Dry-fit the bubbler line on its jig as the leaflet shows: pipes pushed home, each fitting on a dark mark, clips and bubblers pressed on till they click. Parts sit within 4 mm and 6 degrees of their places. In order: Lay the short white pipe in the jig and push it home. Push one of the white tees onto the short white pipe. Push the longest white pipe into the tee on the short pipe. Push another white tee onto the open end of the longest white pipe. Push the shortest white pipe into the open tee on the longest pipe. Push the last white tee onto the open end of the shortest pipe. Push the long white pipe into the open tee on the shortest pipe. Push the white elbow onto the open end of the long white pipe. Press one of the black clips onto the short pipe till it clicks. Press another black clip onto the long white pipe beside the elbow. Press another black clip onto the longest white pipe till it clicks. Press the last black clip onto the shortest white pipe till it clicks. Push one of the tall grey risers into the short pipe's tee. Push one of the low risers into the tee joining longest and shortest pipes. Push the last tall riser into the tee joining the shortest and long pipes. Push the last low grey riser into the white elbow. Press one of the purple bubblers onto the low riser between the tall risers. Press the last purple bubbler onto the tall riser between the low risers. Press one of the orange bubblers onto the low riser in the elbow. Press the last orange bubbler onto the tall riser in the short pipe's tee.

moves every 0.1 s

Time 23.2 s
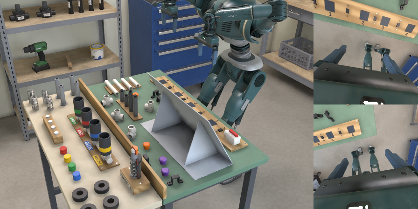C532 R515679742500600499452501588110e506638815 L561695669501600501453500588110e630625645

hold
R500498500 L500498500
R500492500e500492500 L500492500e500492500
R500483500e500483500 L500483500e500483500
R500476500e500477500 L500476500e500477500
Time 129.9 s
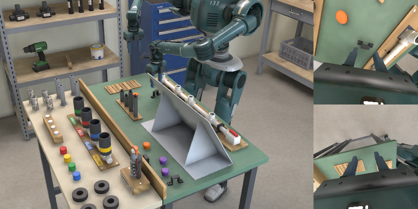C532 R465718745500600500588499547050e481643815 L498737677501600500568500573046e550664628

L499505501
L499501499500500501500
L500500499
hold
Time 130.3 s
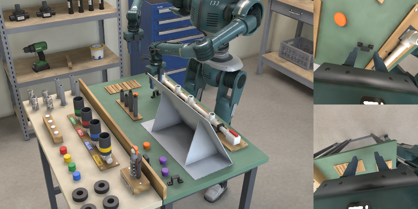C532 R465718745500600500588499547050e481643815 L497739678500600500570500571046e550664628

hold
hold
L500505500
L500511499
L501519499
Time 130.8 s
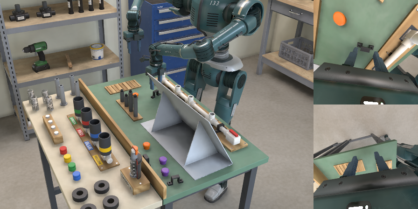C532 R465718745500600500588499547050e481643815 L497741678500600500570500571046e550666629

L501523498500499500500
L500519499
L500512500
L500506500
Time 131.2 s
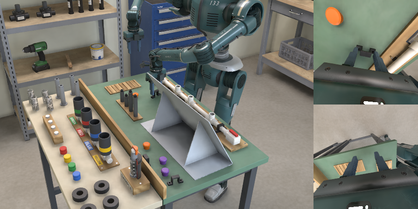C532 R465718745500600500588499547050e481643815 L498748677500600500569500572046e551670630

hold
hold
L500500500500500500460
L500500500500500500460
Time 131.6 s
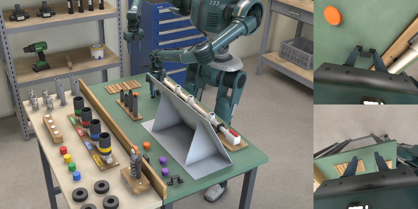C532 R465718745500600500588499547050e481643815 L498749677500600500569500572040e551670630

L500500500500500500460
L500500500500500500464
hold
hold
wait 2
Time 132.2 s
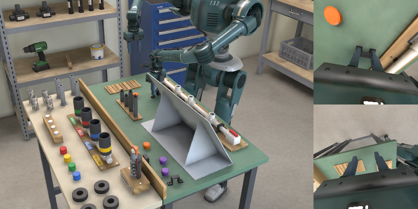C532 R465718745500600500588499547050e481643815 L498749677500600500569500572030e551670630

L500489500
L501477502500501500500
L508468509500504500500
L519467518500509500500e498481492
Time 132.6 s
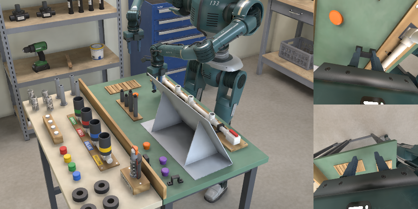C532 R465718745500600500588499547050e481643815 L500739680500600500572500569030e551666628

L530471529500514500500e497483495
L538479536500517500500e496490500
L535491534501516499500e496499505
L526502525501513499500e496503507
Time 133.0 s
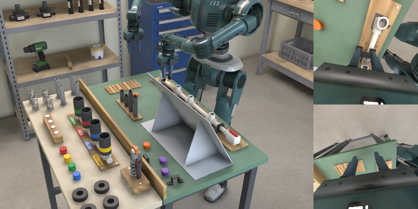C532 R465718745500600500588500547050e481644815 L514732693500600500586500551030e550662628

L515513514500507499500
L507517507500503500500
L502512502
L500505500
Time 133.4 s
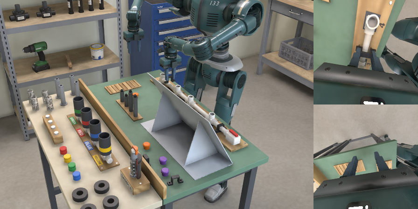C532 R465718745500600500588499547050e481644815 L517737696500600500588500547030e549665630

hold
hold
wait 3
L501505498499501499500
L502511496499502498500
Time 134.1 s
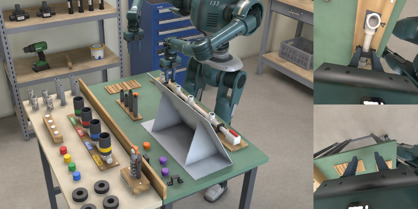C532 R465718745500600500588499547050e481644815 L517739695501600500589500546030e549665630

L502515497
L500516499
L500516500
L500514500
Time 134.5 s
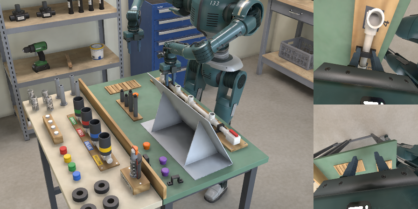C532 R465718745500600500588499547050e481644815 L517745695501600500589499546030e550668631

L501512500
L500510500
L501510500
hold
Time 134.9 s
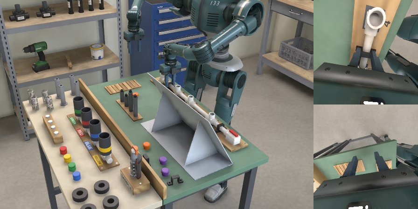C532 R465718745500600500588500547050e481643815 L517746695501600500589499546030e550669631

hold
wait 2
L501506500
L501502500
L501500500
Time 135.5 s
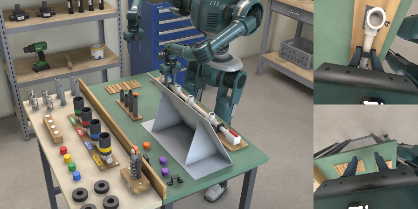C532 R465718745500600500588499547050e481644815 L517746695501600500589499546030e550669631

L501498500
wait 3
L501499500
L501500500500500499516
hold
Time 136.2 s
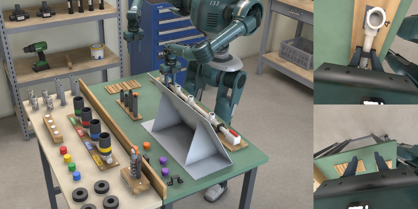C532 R465718745500600500588499547050e481644815 L517746695501600500589499546034e550669631

hold
hold
hold
hold
L500490499
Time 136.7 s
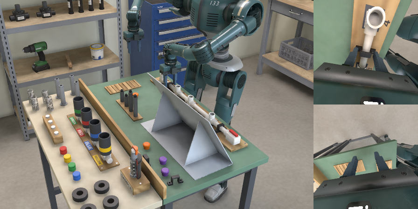C532 R465718745500600500588499547050e481644815 L517746695502600500589499546046e550669631

L501479497500499500500
L508471486500497500500
L517468472500494500500e516478470
L525468457500491500500e529474458
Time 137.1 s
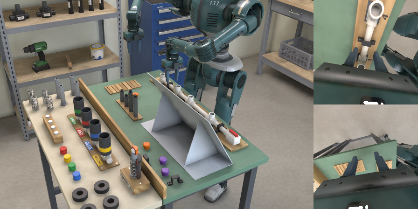C532 R465718745500600500588499547050e481644815 L521735689501600500587499550046e553663624

L531471448500490500500
L534475442500489500500
L535477441500488499500
L535478441500488499500
